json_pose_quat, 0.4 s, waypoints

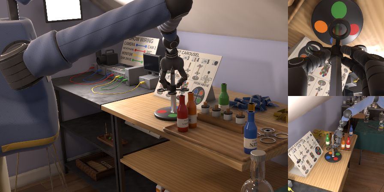R 750 204 160, 14 42 -90, -94 34 1, 22, tips 0 -23 177, 15 20 177, -15 24 178. Base. Camera 169 -1652 663, 22 94 -27, 97 -24 -6
{"arm": {"position": [0.750, 0.204, 0.160], "rotation": [0.182, -0.561, 0.796, 0.133], "gripper": 0.022, "thumb": [0.000, -0.023, 0.177], "index": [0.015, 0.020, 0.177], "middle": [-0.015, 0.024, 0.178]}, "base": [0.000, 0.000, 0.000]}

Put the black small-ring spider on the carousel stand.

{"arm": {"position": [0.750, 0.205, 0.160], "rotation": [0.182, -0.561, 0.797, 0.133], "gripper": 0.030, "thumb": [0.000, -0.028, 0.177], "index": [0.015, 0.023, 0.177], "middle": [-0.015, 0.028, 0.178]}}
